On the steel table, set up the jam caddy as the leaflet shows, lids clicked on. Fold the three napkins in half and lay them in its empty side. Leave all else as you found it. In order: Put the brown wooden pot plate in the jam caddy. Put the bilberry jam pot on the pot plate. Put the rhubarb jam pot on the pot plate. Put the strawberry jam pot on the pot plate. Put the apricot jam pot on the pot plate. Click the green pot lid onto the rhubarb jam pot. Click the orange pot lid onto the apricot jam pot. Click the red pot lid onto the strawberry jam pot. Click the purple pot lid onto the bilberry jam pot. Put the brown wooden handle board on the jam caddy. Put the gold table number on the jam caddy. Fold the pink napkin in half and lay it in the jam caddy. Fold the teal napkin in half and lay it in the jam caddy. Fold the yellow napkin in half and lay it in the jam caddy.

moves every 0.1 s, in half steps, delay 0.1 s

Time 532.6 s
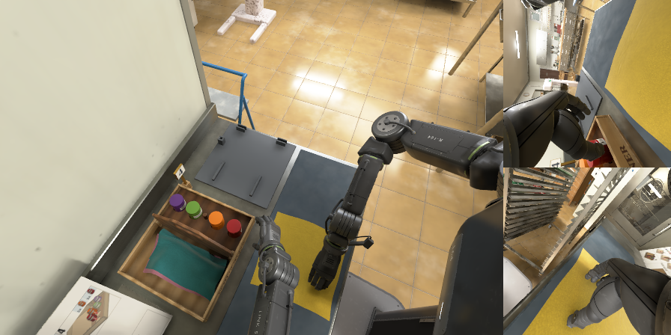C558 R548710284500600500457500410060t513506606i518577606m503580605r489578602l476579590e595646366 L499688307449582527458503409050t512492604i518430606m503429605r489429602l477427592e500632205

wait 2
Rt500505500i500498500m500498500r500498500l500499501
Rt500505499r500498500
Rm500498500r500498500l500499500
Rt500505499i500498500m500498500r500498500l500498501
Rt500505499i500496499m500496500r500495500l500496501
Rt500502500m500496500r500494500l501495501
Ri500496499m500496500r500494500l501494500
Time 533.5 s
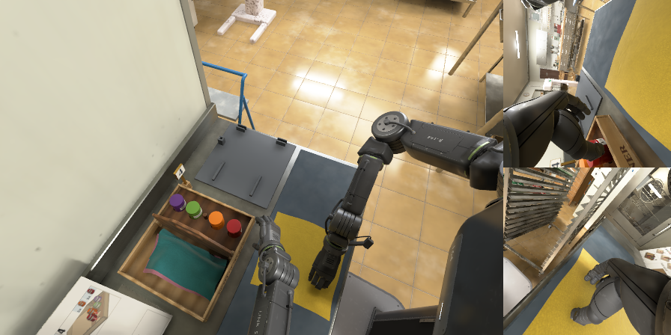C558 R548710284500600500457500410049t513513605i518573606m504576605r489573602l476574592e595646366 L499688307449582527458503409050t512492604i518430606m503429605r489429602l477427592e500632205

Rm500496500r500495500l500498500
R505500504t500497500i500501500m500499500r500501500
R507500506t500495500m500499500l500503500
Rt500488500i500508500m500506500r500510500l500506499
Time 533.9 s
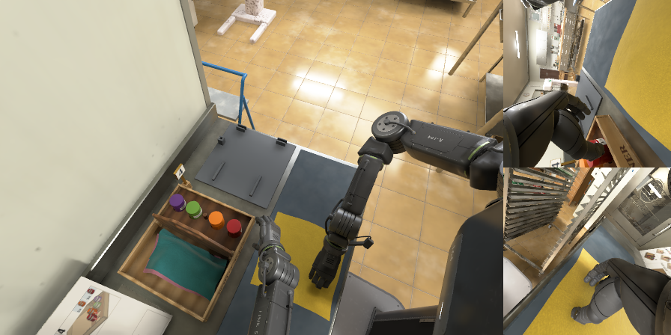C558 R548710285500600500457500410047t513513605i518571605m504573605r489569602l477571592e596645366 L499688307449582527458503409050t512492604i518430606m503429605r489429602l477427592e500632205

R503498503t500481499i500513500m500512500r500514500l500512496
Rt500480499m500514500r500513500
Rt500488499m500512499
Rt500497500m500503500l500503499
